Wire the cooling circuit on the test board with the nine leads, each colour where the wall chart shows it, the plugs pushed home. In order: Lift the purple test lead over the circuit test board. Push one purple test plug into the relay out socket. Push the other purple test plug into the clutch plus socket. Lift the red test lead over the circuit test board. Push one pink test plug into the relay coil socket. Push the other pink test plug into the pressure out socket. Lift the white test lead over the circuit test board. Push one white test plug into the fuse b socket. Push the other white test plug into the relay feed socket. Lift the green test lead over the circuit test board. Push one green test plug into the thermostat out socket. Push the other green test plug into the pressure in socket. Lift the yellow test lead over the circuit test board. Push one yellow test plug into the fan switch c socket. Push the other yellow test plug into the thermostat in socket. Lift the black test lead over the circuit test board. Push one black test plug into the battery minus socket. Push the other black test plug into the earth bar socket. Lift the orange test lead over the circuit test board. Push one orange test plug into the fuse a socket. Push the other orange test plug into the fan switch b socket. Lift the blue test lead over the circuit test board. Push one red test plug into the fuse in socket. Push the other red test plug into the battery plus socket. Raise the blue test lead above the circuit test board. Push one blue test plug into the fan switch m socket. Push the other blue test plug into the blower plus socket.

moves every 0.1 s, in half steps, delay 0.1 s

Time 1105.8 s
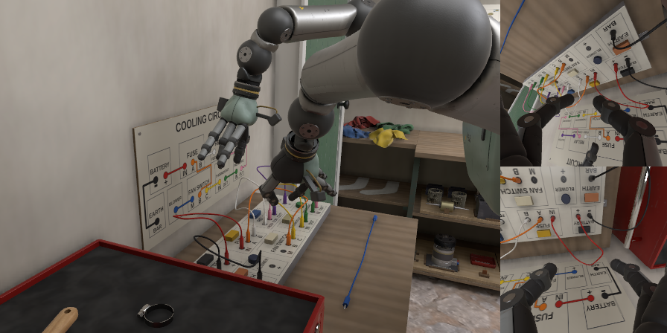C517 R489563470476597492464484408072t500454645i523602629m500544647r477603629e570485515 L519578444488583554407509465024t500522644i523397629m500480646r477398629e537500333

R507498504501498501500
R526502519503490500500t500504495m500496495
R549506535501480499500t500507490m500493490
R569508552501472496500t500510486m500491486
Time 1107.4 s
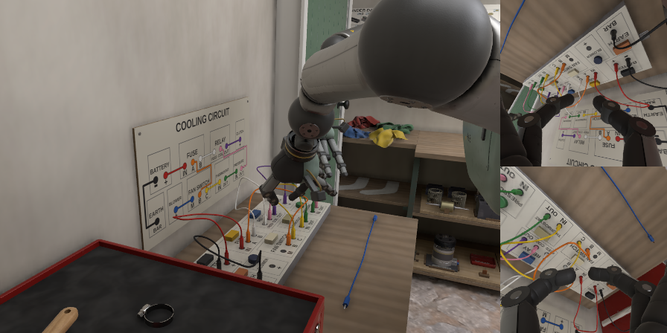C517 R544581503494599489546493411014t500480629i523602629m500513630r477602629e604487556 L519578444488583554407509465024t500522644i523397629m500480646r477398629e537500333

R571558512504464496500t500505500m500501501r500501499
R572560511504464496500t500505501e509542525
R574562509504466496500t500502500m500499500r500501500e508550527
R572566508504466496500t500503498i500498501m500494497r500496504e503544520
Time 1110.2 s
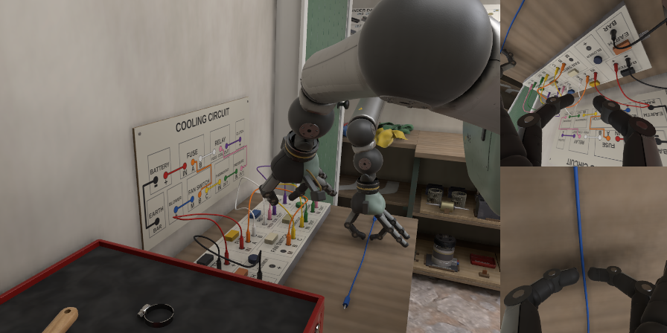C517 R584634506507600497592492462009t500486629i523602629m500513630r477600631e605526567 L519578444488583554407509465024t500522644i523397629m500480646r477398629e537500334

R501510499
hold
R504504498t500499502
R504504498499500499500
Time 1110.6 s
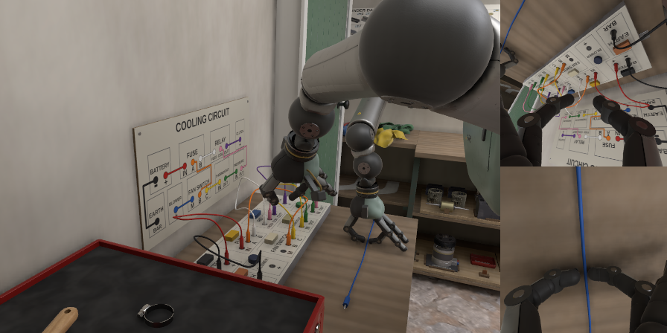C517 R584636506507600497592493462008t500487627i523602629m500513630r477600631e605528567 L519577444488583554407509465024t500522644i523397629m500480646r477398629e537500334

Rt500498503
hold
Rt500499503m500499500r500502498
Rt500503502m500495500
R506506497
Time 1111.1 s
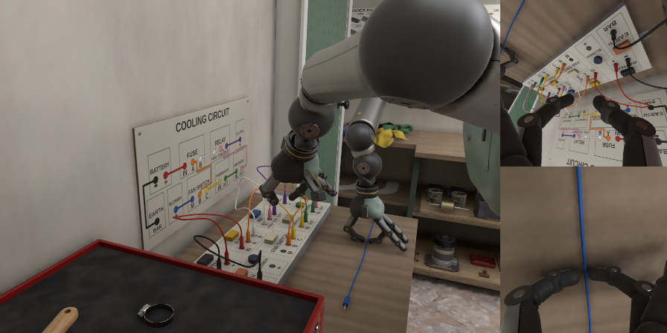C517 R584636506507600497592493462007t500487627i523602629m500512630r477600632e605528567 L519578444488583554407509465024t500522644i523397629m500480646r477398629e537500334

Rt500503502m500495500
Rt500502502m500496501
Rt500502502m500496501
Rt500502502m500496501
Rm500495500
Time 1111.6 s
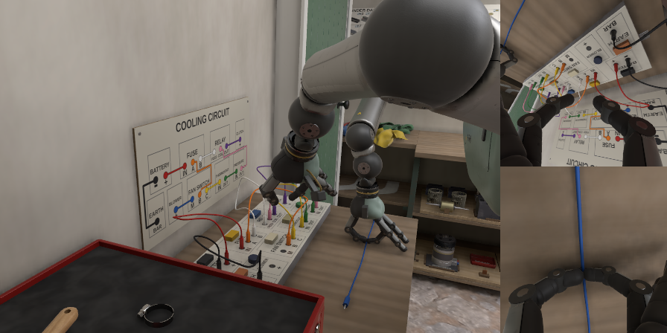C517 R584636506507600497592492462000t500491628i523602629m500507630r477600632e605528567 L519577444488583554407509465024t500522644i523397629m500480646r477398629e537500334

Rt500500501m500497498
R503504500t500503498i500495504m500492495r500500499
R503502500t500506497i500494505m500488493r500497503
R503496500t500506497i500494505m500487492r500494504
R506488500i500494505r500494504
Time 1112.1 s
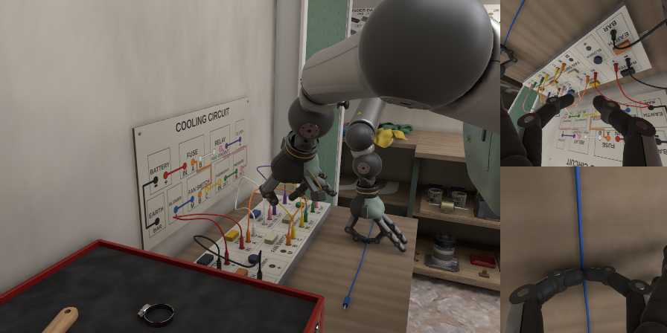C517 R584636506507600497592492462000t500491628i523598633m500506631r477596635e605528567 L519578444488583554407509465024t500522644i523397629m500480646r477398629e537500334

R507478498i500494505r500494504
R507472498i500493505r500493504
R508468497i500493504r500493504
R511466494i500495503r500493504
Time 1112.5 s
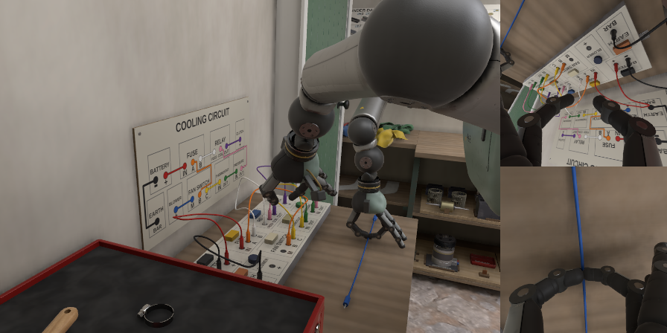C517 R585631506507600497592492462000t500491628i523591639m500506631r477588640e606526567 L519577444488583554407509465024t500522644i523397629m500480646r477398629e537500333

R511468494i500494503r500493504
R511472494i500493504r500493503
R507482498
Ri500495502r500497501
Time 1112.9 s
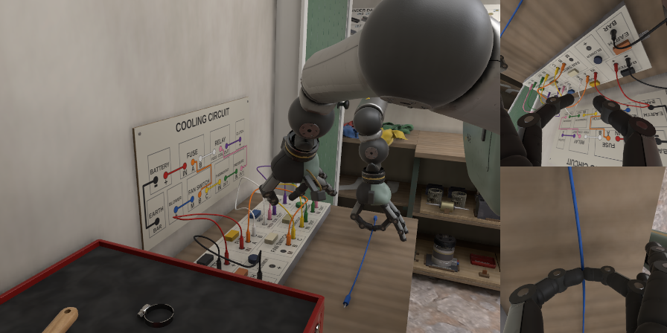C517 R587625505507600497592492462000t500491628i523583643m500506631r477580644e608523568 L519577444488583554407509465024t500522644i523397629m500480646r477398629e537500333

R501498499
Ri500498501
Ri500498501
hold
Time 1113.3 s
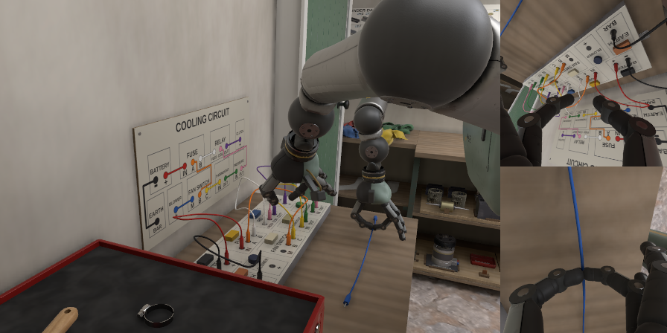C517 R587625505507600497592492462000t500491628i523578645m500506631r477578645e608523568 L519577444488583554407509465024t500522644i523397629m500480646r477398629e537500334

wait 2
R498472493496506499500
R497442486489514495500
R494420480484522493500t500507496
R491410478481526493500e546460513
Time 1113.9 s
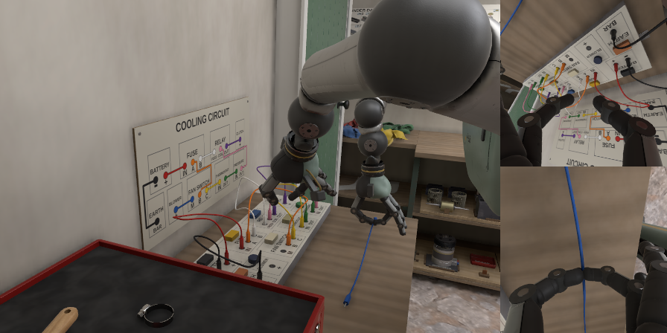C517 R587619503509599492590489457000t500491628i523578645m500506631r477578645e611520569 L519578444488583554407509465024t500522644i523397629m500480646r477398629e537500334

R491402475480526492500e547460511
R491402475480526489500e544470511
R489402476480526489500e541478509
R489402476478526491500e543478504
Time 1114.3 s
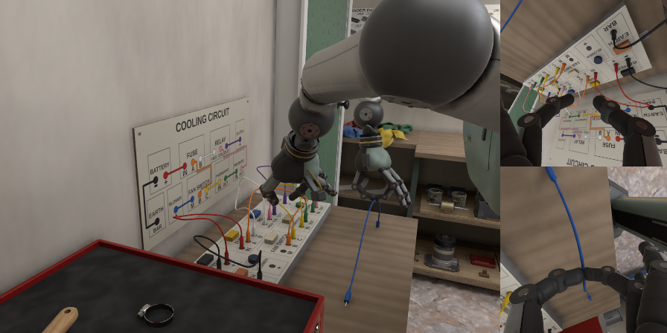C517 R585598498511596476579477443000t500491628i523578645m500506631r477578645e622512572 L519578444488583554407509465024t500522644i523397629m500480646r477398629e536500334

R491402475478528491500
R491402475478528491500
R488400475478528491500
R486404474478526491500
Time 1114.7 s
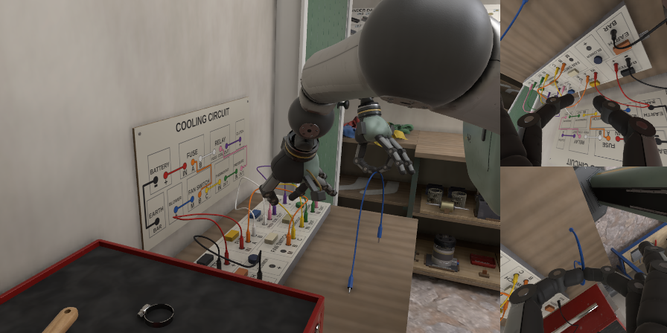C517 R582576493510591459564462433000t500491628i523578645m500506631r477578645e631508573 L519577444488583554407509465024t500522644i523397629m500480646r477398629e537500334

R481414477478526491500
R474422478478526491500
R468428481478526491500
R463434481477528492500e508500500
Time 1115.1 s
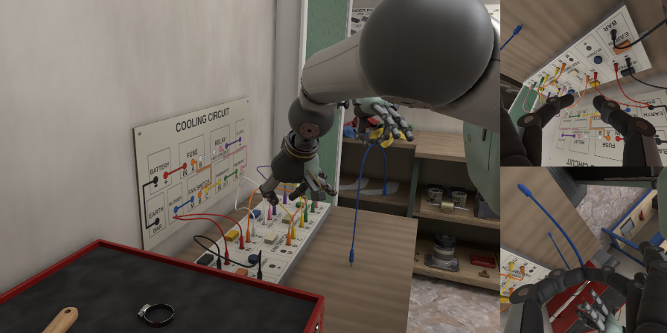C517 R578557487506582444547448429000t500491628i523578645m500506631r477578645e636508573 L519577444488583554407509465024t500522644i523397629m500480646r477398629e537500334

R458444483479528494500e506500500
R454450484480526492500e496502502
R451454484480526492500e492504500
R446458485477528492500e493506499
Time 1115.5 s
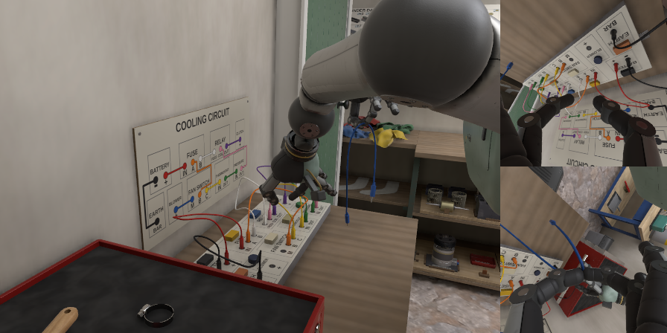C517 R568544484498572431529434430000t500491628i523578645m500506631r477578645e637508573 L519577444488583554407509465024t500522644i523397629m500480646r477398629e536500334

R443462488477528492500
R443464488480526492500
R443466488480526492500
R443466488479528494500
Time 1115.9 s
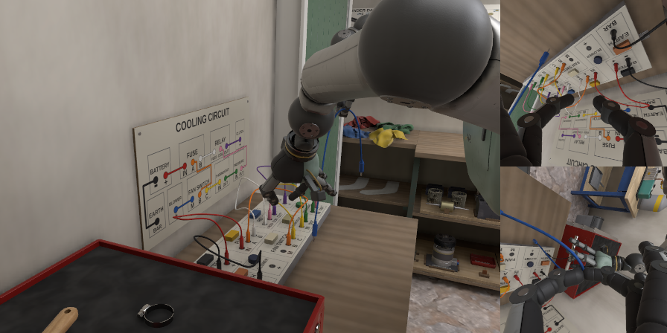C517 R555535481487561422511422438000t500491628i523578645m500506631r477578645e634509573 L519577444488583554407509465024t500522644i523397629m500480646r477398629e537500334

R440466488479528494500
R443468488481526493500
R446468487481526493500
R453470489483524495500 L504502501
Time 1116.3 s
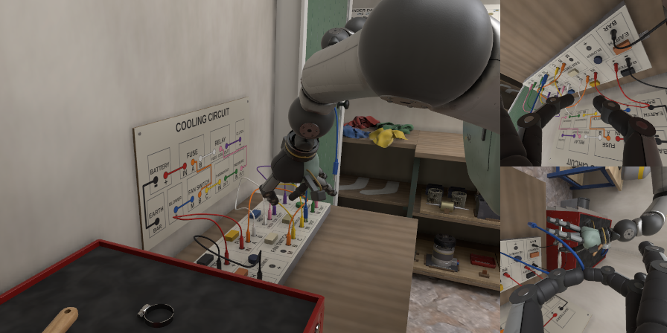C517 R542528479474550417494414450000t500491628i523578645m500506631r477578645e630510573 L519577444488583554407509465024t500522644i523397629m500480646r477398629e537500334

R460474490484520496500 L515520514500498500500
R469480492487516496500 L528540529500494500500
R481490496 L538556541500492500500e468512558
R496494499497504500500 L544566550500492500500
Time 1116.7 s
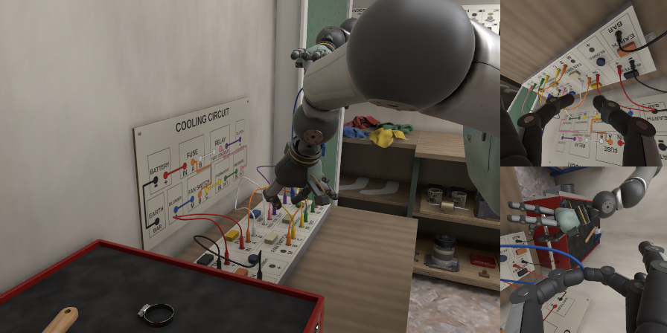C517 R532522477464542417484409462000t500491628i523578645m500506631r477578645e627511572 L522582447487583553408509463024t500522644i523397629m500480646r477398629e534502338

L540568554500492500500
L536568556500494500500
L517560555501496501500
L499548551
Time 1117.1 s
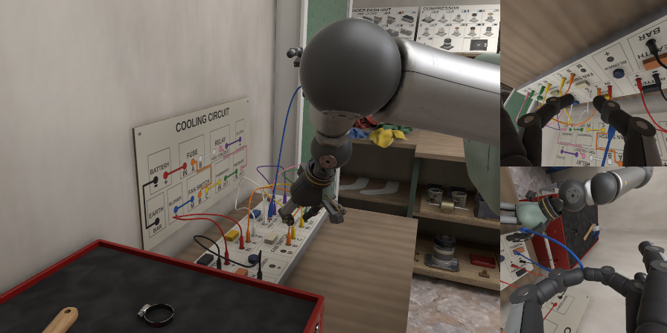C517 R531521477462540417483409463000t500491628i523578645m500506631r477578645e627511572 L530597459484584552410509458024t500522644i523397629m500480646r477398629e526507355

L489536541e487522551
L488524530
L493510516500500500500
hold
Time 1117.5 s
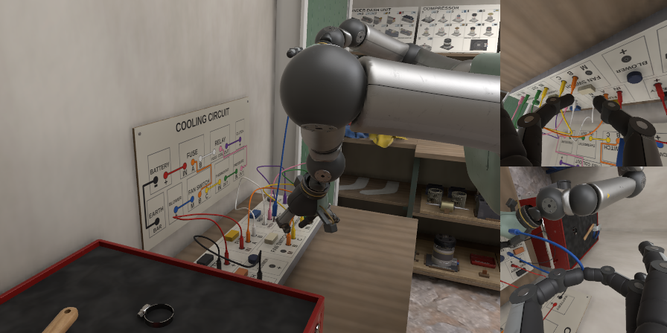C517 R531522477462540417483409463000t500491628i523578645m500506631r477578645e627511573 L528606469483584552410508457024t500522644i523397629m500480646r477398629e523513366

L501498499
hold
hold
hold
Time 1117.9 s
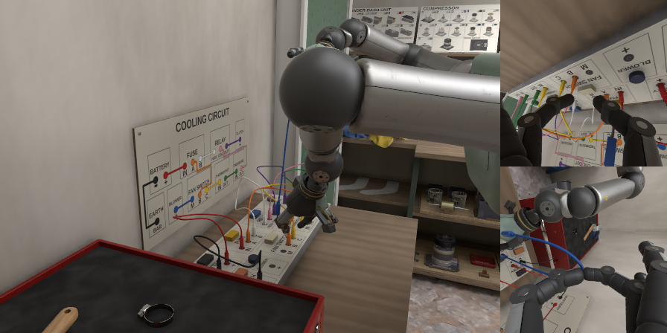C517 R531522477462540417483409463000t500491628i523578645m500506631r477578645e627511573 L528606470483584552410508457024t500522644i523397629m500480646r477398629e523513367

L501498496
R501498496 L500498494
hold
hold
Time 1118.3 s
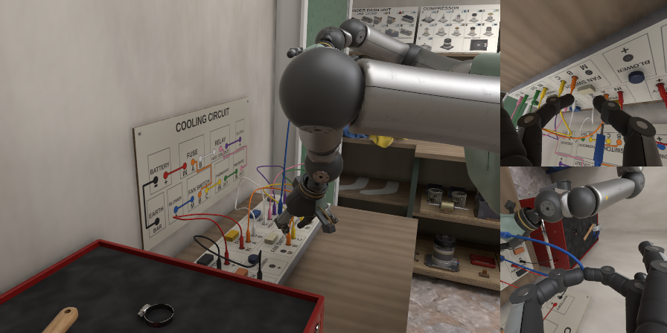C517 R531522477462540417483409463000t500491628i523578645m500506631r477578645e627511573 L528606469483584552410508457024t500522644i523397629m500480646r477398629e523513367

hold
hold
hold
hold
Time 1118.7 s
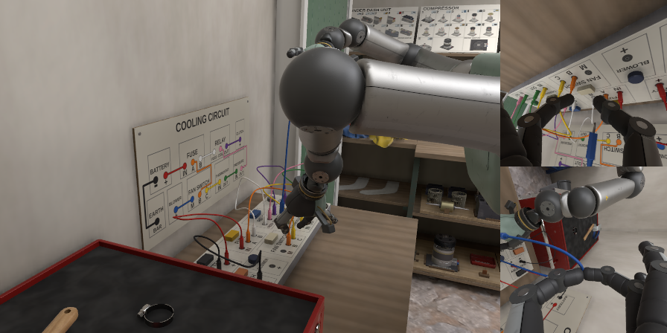C517 R531522477462540417483409463000t500491628i523578645m500506631r477578645e627511572 L528606469483584552410509457024t500522644i523397629m500480646r477398629e523513367

hold
hold
hold
hold
